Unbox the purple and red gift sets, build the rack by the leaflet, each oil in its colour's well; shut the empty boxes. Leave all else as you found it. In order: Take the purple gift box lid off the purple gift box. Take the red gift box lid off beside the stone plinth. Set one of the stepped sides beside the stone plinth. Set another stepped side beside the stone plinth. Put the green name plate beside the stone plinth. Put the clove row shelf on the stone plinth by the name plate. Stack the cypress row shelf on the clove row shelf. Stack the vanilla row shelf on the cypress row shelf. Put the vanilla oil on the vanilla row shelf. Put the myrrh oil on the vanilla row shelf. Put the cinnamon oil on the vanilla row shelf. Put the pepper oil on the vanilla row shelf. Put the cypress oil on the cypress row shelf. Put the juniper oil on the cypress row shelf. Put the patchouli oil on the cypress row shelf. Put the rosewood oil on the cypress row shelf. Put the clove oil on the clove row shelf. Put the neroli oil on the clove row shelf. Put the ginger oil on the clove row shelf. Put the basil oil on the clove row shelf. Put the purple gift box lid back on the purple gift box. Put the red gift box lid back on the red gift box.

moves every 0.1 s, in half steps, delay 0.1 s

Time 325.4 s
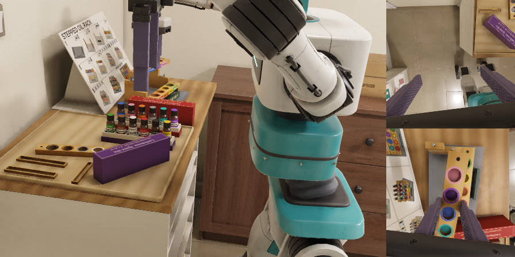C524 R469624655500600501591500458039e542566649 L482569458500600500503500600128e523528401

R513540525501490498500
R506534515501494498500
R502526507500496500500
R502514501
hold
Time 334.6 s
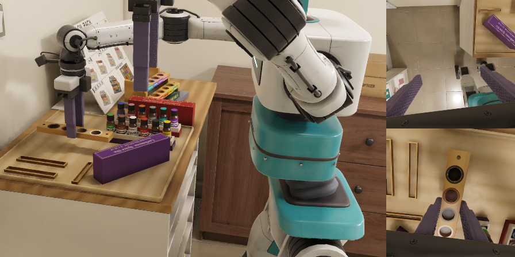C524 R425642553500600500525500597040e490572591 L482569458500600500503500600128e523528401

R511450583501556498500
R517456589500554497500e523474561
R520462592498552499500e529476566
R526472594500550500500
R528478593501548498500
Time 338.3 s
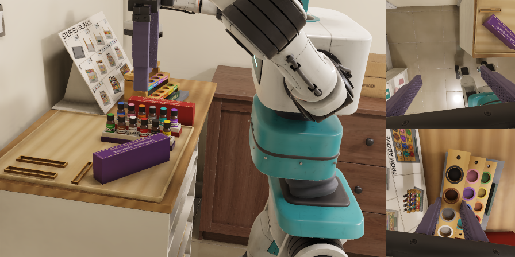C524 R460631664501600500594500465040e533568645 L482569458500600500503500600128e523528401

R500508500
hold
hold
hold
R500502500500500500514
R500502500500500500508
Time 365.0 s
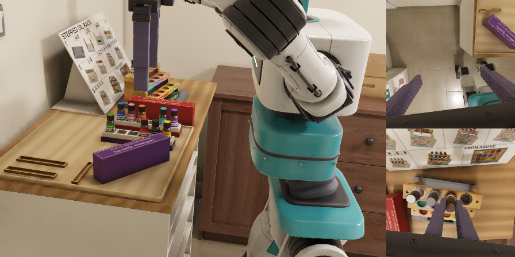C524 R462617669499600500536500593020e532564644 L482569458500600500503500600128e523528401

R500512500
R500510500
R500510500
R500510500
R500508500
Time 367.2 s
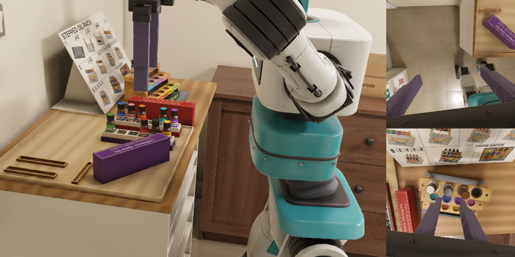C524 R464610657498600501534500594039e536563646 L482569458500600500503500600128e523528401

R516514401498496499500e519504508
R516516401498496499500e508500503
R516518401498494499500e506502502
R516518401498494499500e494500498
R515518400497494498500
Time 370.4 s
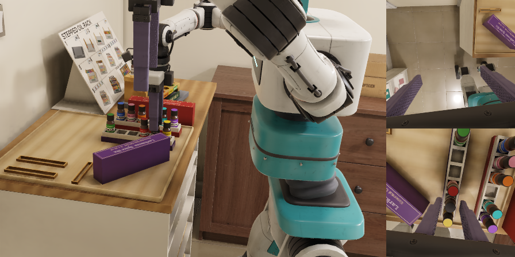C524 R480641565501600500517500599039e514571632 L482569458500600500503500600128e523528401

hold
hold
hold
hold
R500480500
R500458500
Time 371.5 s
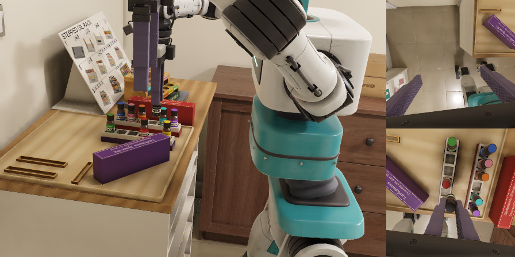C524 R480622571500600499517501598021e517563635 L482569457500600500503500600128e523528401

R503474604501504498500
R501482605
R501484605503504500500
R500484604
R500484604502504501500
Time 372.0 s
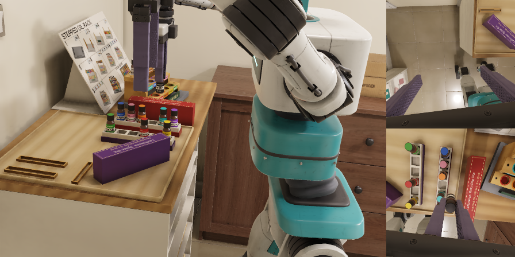C524 R480615600500600499521500598021e535564646 L482569458500600500503500600128e523528401

R499482606
R496482606500504500500
R494480605501504498500
R493480603503504500500
R491478602503506500500
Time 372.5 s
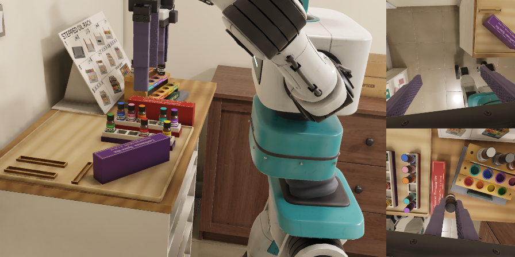C524 R479610629501600499524501597021e547565650 L482569458500600500503500600128e523528401

R491476602503506500500e501488498
R485476603502504501500
R483474603503504502500
R478472600504506501500
R472472597503508500500
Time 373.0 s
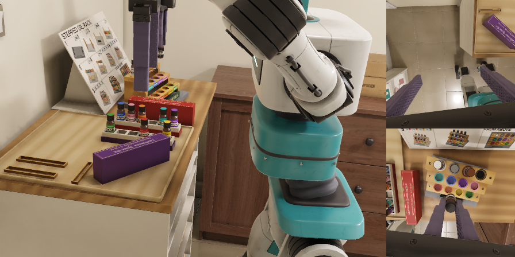C524 R476603657500600499528501596021e546563649 L482569458500600500503500600128e523528401

R465492590503508500500
R460520580504508501500
R467548558
R476564534504504501500
R485560516
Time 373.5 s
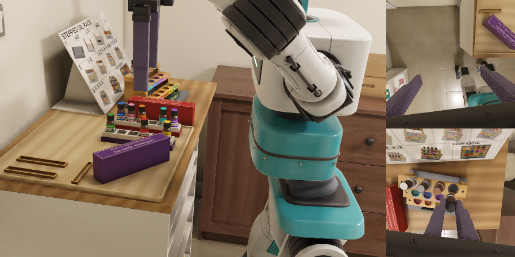C524 R468608677501600499534500594021e531560643 L482569458500600500503500600128e523528401

R491542505
R496520502
hold
hold
hold
R500504497
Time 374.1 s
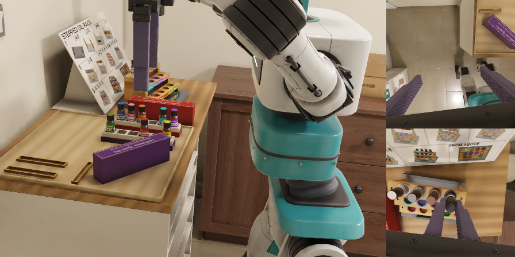C524 R466616679500600500535500594021e530563643 L482569458500600500503500600128e523528401

R500510497
R500512500
R500510500
R498510499
R498510499
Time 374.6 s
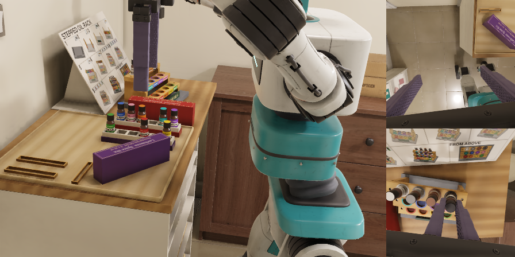C524 R466618679500600500535500594021e531564644 L482569458500600500503500600128e523528401

R500510500
R500512500
R500512500
R500508500
R500504500
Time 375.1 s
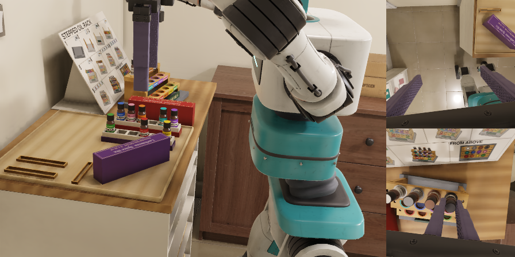C524 R466621679500600500535500594021e531565644 L482569458500600500503500600128e523528401

hold
hold
R500502500500500500515
R500500500500500500508
hold
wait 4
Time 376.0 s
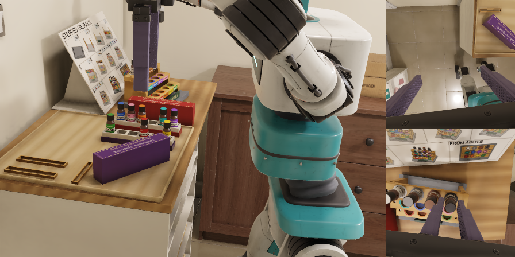C524 R466622679500600500535500594029e531565644 L482569458500600500503500600128e523528401

hold
R500484500
R501466498500500500511
R504446482
R507438462500498500500
R512456436500496500500
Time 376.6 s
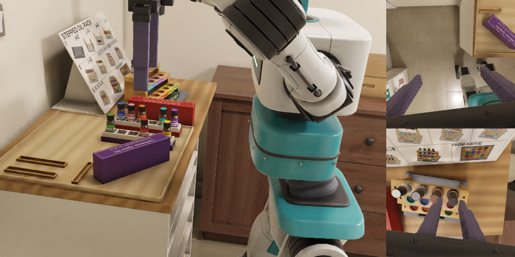C524 R466613676500600500535500594040e532563644 L482569458500600500503500600128e523528401

R518484415498496499500
R520504404498494499500
R519514401498494499500
R519518401498494499500e531504509
R519520401498494499500
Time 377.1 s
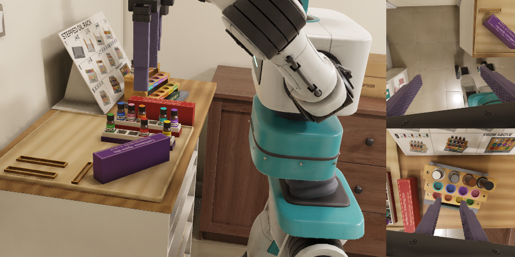C524 R471611652500600502530499595040e542565648 L482569458500600500503500600128e523528401

R519520401496494499500
R519522401496494499500
R519522401
R519520401498496499500
R519520401498494499500
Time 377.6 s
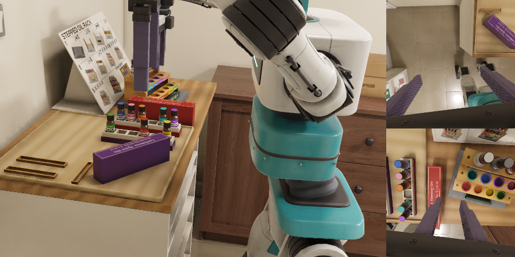C524 R477616625500600501525499597040e546566650 L482569458500600500503500600128e523528401

R518520400497492500500
R518520402497494500500
R520520404498494499500e464496487
R518522410498494499500e463492486
R515524420498496499500
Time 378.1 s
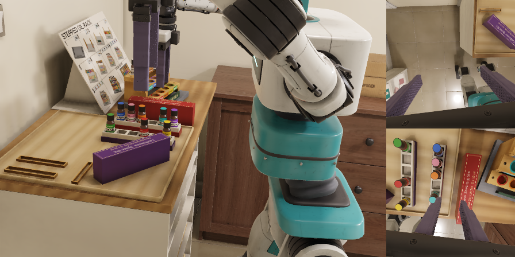C524 R482621598500600501519499598040e539566647 L482569458500600500503500600128e523528401

R509528446498496499500
R505528474
R502516491497500500500
hold
R500500500
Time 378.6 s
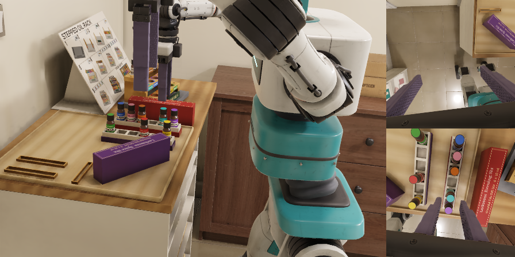C524 R484627588500600500517500598040e533566645 L482569458500600500503500600128e523528401

hold
R500502500
R499516502
R499532502
R500546500
R500552500
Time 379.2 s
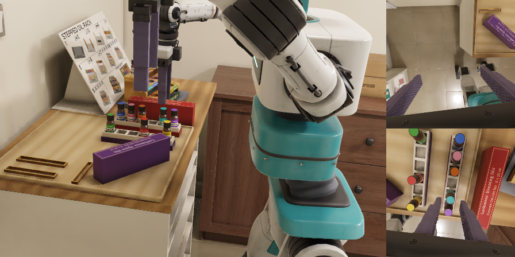C524 R484631588500600500517500598040e533568645 L482569458500600500503500600128e523528401

R500546500
R500532500
R500516500
hold
hold
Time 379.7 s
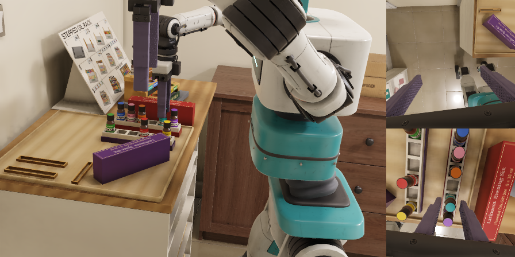C524 R484641588500600500517500598040e533571645 L482569458500600500503500600128e523528401

R500498500500500500468
hold
hold
hold
hold
hold
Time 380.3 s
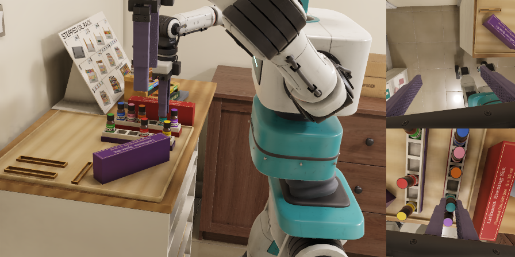C524 R484641588500600500517500598020e533571645 L482569458500600500503500600128e523528401

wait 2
R499484502
R498466506
R491448524500502500500
R485438545500504500500
R479440565500506500500
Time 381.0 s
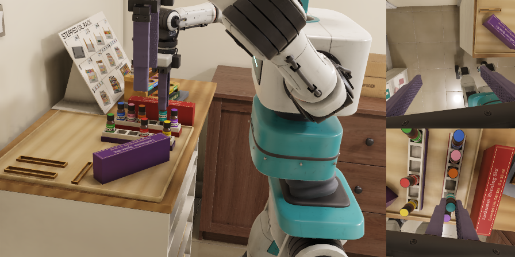C524 R483634590500600500518500598020e535569646 L482569458500600500503500600128e523528401

R474448579501508498500
R472464587501508498500
R470478593502508501500
R468486597502510501500
R468490597502510501500e509492502
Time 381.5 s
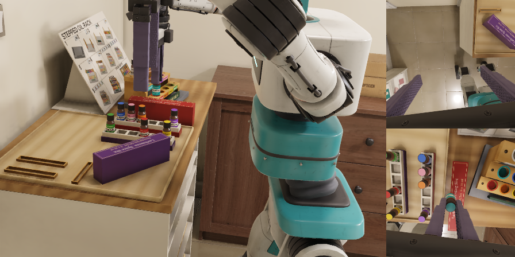C524 R476622612500600499525500597020e541567648 L482569458500600500503500600128e523528401

R468494597503508500500
R469494595502508501500
R471500589502508501500
R474508579503508502500
R482516552
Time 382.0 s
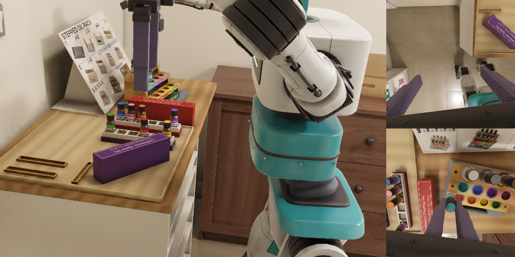C524 R467620638500600499533501594020e540566648 L482569458500600500503500600128e523528401

R490522525503502500500
R497516508
R499506502
hold
hold
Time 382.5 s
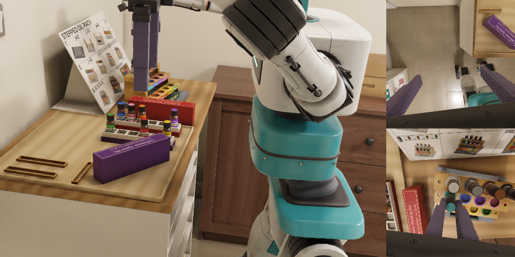C524 R465624646500600501535499594020e539567647 L482569458500600500503500600128e523528401

R500502500499502502500
R498506499
R498510499
R498510499
R500510500500502500500
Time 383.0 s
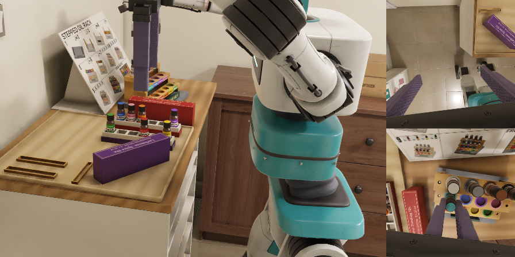C524 R464625646500600500536500593020e539567647 L482569458500600500503500600128e523528401

R500510500
R500510500
R500510500
R500510500
R500510500
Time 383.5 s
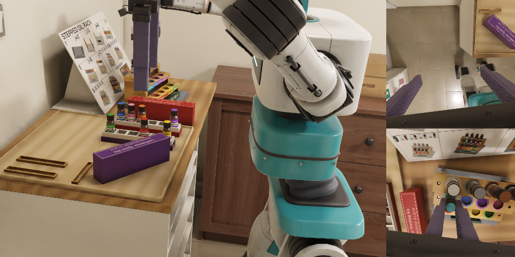C524 R464628646500600500537500593020e540568648 L482569458500600500503500600128e523528401

R500508500
hold
hold
R500502500500500500515
R500500500500500500509
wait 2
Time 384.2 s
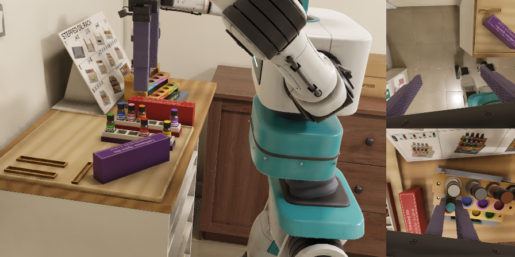C524 R464629646499600500537500593026e540568648 L482569458500600500503500600128e523528401

hold
hold
R500484500
R499466494500498500511
R493452474500496500500
R485448450500494500500
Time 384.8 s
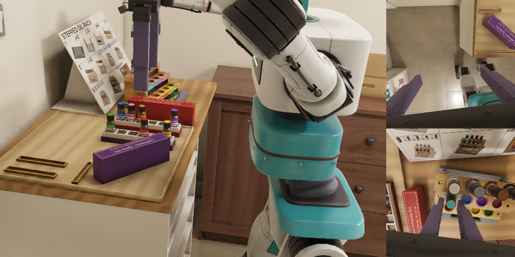C524 R464624644499600500536500593029e539567648 L482569458500600500503500600128e523528401

R480468426500492500500
R475494409500490500500e462488483
R472510402501490498500
R472514402501490498500
R474516401498488499500
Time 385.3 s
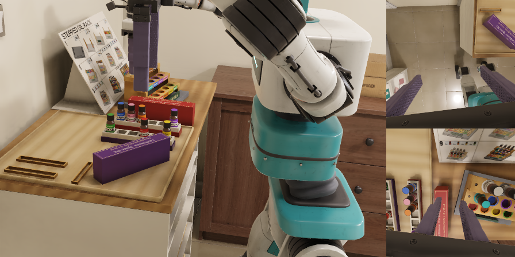C524 R458620622500600501528499596040e531565644 L482569458500600500503500600128e523528401

R472516402497488500500
R473518408500490500500
R479520417500492500500
R484520439499494502500
R490520467499496502500
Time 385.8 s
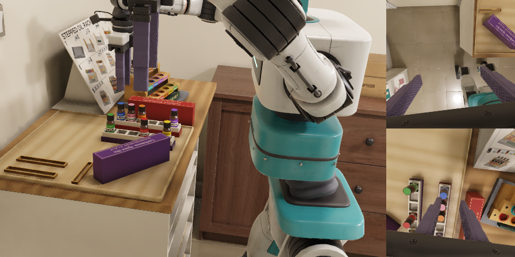C524 R452625597500600501518499598040e517566635 L482569458500600500503500600128e523528401

R495514486
R498504496
hold
hold
hold
R500516500498500499500
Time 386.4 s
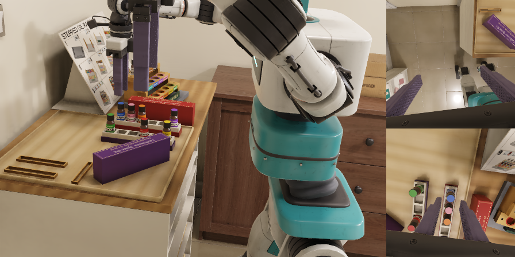C524 R451627594500600501517500598040e515567633 L482569458500600500503500600128e523528401

R500532500
R499548502
R499554502
R500546500
R500532500
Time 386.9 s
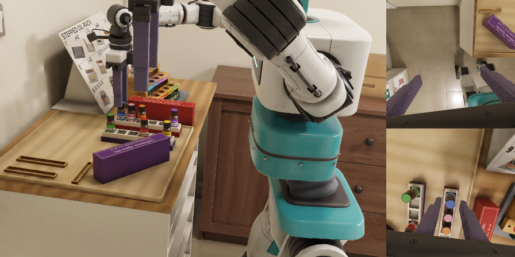C524 R451638594500600500517500598040e515570633 L482569458500600500503500600128e523528401

R500518500
hold
hold
R501498498500500500468
hold
R500500500
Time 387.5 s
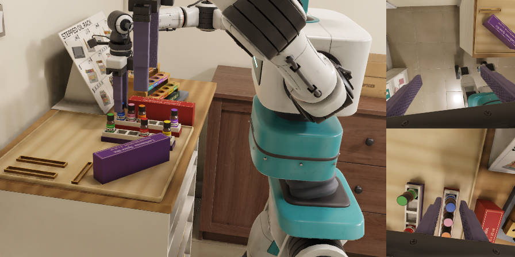C524 R451641594500600500517500598040e515572633 L482569458500600500503500600128e523528401

hold
hold
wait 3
R500482500
R500460503
R501432506
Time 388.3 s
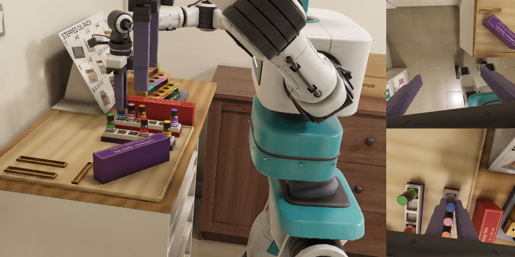C524 R451639594500600500517500598020e515572633 L482569458500600500503500600128e523528401

R503414512e505464504
R510416539500504500500e517464514
R521430567500506500500e537472527
R528448588498508499500
R529458596501508498500
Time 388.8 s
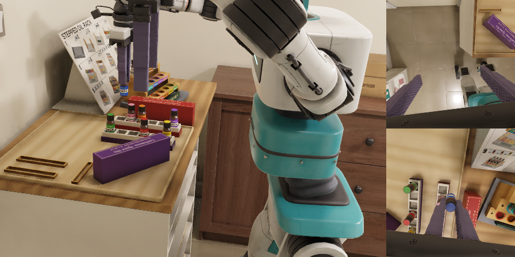C524 R453619603499600500520500598020e520564637 L482569457500600500503500600128e523528401

R529464596501508498500
R530468597501510498500
R529470599501510498500
R529474599503510500500
R529486602502510501500
